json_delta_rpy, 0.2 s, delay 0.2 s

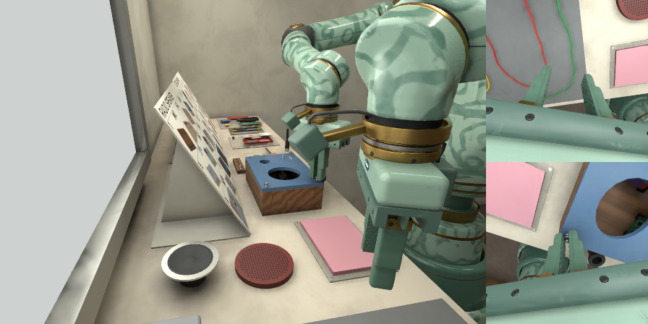R 376 65 887, -1 0 -100, 68 -73 -1, 8. L 409 391 934, 1 0 -100, -27 -96 0, 44. Base. Camera 556 629 1145, -3 -93 -37, -100 4 -3

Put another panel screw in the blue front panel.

{"right": {"position": {"x": 0.4, "y": -1.1, "z": -0.9}, "rotation": {"roll": 0.0, "pitch": 0.1, "yaw": -21.3}, "grip": 0.00}}
